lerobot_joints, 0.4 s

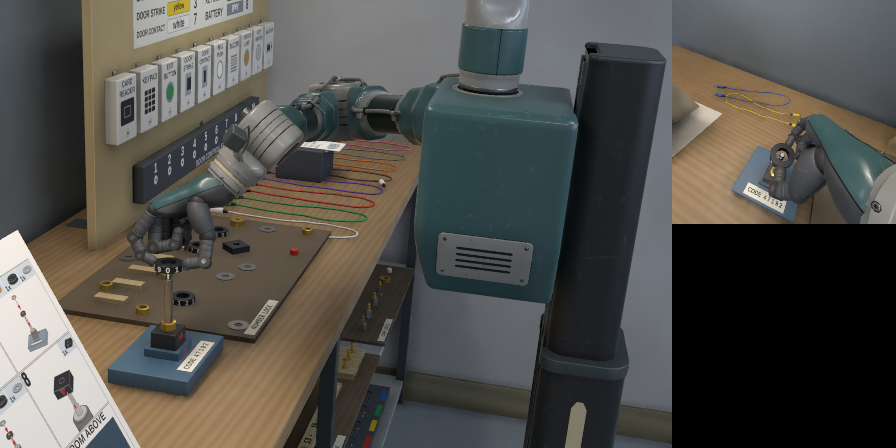R joints 76 47 -82 136 44 -72 98, 435 15 140, -1 41 -91, 100 4 0, 20, tips 17 22 106, 17 70 108, 6 44 66, -10 42 59, -22 41 54. Torso joints 642. Base. Camera 16 1088 605, 17 -93 -32, -98 -20 6
{"j1.pos": 76.2, "j2.pos": 46.9, "j3.pos": -82.3, "j4.pos": 135.8, "j5.pos": 44.3, "j6.pos": -71.9, "j7.pos": 98.1, "grip.pos": 21, "thumb_x.pos": 17.5, "thumb_y.pos": 22.2, "thumb_z.pos": 106.4, "index_x.pos": 16.8, "index_y.pos": 70.0, "index_z.pos": 108.3, "middle_x.pos": 6.4, "middle_y.pos": 44.2, "middle_z.pos": 66.3, "ring_x.pos": -9.9, "ring_y.pos": 41.9, "ring_z.pos": 59.1, "little_x.pos": -21.7, "little_y.pos": 41.0, "little_z.pos": 53.7, "t1.pos": 642.4, "forward.pos": 0.0, "left.pos": 0.0, "turn_left.pos": 0.0}

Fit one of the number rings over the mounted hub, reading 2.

{"j1.pos": 68.8, "j2.pos": 46.9, "j3.pos": -87.2, "j4.pos": 133.3, "j5.pos": 33.0, "j6.pos": -67.2, "j7.pos": 99.4, "grip.pos": 17, "thumb_x.pos": 17.3, "thumb_y.pos": 23.4, "thumb_z.pos": 105.6, "index_x.pos": 17.9, "index_y.pos": 65.6, "index_z.pos": 106.8, "middle_x.pos": 6.5, "middle_y.pos": 44.2, "middle_z.pos": 66.4, "ring_x.pos": -10.0, "ring_y.pos": 42.1, "ring_z.pos": 58.5, "little_x.pos": -21.2, "little_y.pos": 40.9, "little_z.pos": 53.4, "t1.pos": 642.3, "forward.pos": -0.1, "left.pos": -0.1, "turn_left.pos": 0.0}
